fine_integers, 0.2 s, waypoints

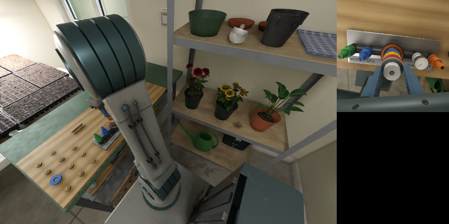R 447 -99 990, -1 0 -100, 31 -95 0, 37. Base. Camera -33 85 1459, 37 -55 -75, -83 -56 0
44719,-9945,98973,31023,4901,-98,3703,0,0,0

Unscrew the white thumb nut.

44675,-9920,98982,30014,9282,-112,3,0,0,0
